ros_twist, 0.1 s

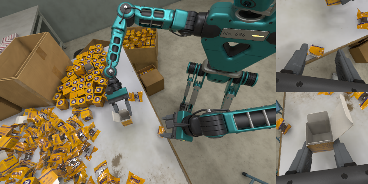R 533 -377 824, 57 51 -64, 67 -74 0, 44. L 523 -185 834, 1 -66 -75, -96 -21 17, 58. Camera 701 -123 1378, -45 -37 -81, -42 89 -17

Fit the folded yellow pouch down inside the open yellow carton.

right_twist: {linear: {x: 0.000, y: 0.000, z: 0.000}, angular: {x: 0.00, y: 0.00, z: 0.00}}
right_gripper: {position: 0.040}
left_twist: {linear: {x: 0.012, y: 0.011, z: -0.050}, angular: {x: 0.08, y: -0.44, z: -0.48}}
left_gripper: {position: 0.064}
